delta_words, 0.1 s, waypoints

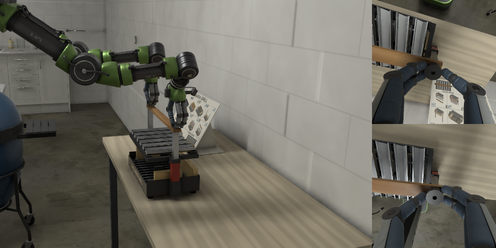R -29 417 1533, 0 100 0, 51 0 -86, 29, tips 0 -23 145, 12 23 146, -12 23 146. L -155 417 1906, 0 100 0, -46 0 89, 28, tips 0 23 145, 12 -22 146, -12 -22 146. Base. Camera 728, 1 26 96, 100 -2 0

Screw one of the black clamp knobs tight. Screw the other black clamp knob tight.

R cw 37 close 21t500528487i500477492m500476491 L cw 37 close 19t500479491i500517494m500517494 B500500500
